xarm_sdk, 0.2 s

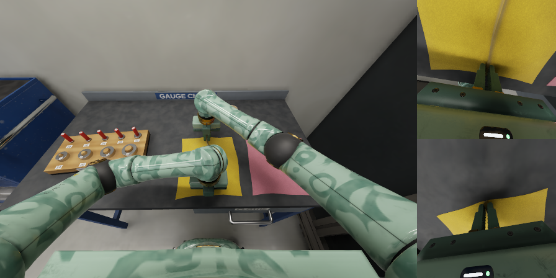R 555 7 834, 1 0 -100, 1 -100 0, 7. L 315 -1 834, 0 0 -100, -1 -100 0, 7. Base. Head 0 52. Camera 150 0 1343, 62 0 -79, 0 -100 0
right.set_servo_cartesian([555.2, 7.4, 833.5, -179.8, -0.3, 0.3])
right.set_gripper_position(51)
left.set_servo_cartesian([315.3, -0.8, 833.6, 179.9, 0.0, -0.5])
left.set_gripper_position(56)
base.move(0.0, 0.0, 0.0)
head.move(-0.1, 51.9)

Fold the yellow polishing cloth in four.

right.set_servo_cartesian([555.7, 6.7, 830.1, -179.8, 0.1, 0.3])
right.set_gripper_position(59)
left.set_servo_cartesian([315.8, 0.1, 831.1, 179.9, 0.0, -0.4])
left.set_gripper_position(61)
base.move(-0.1, -0.2, 0.0)
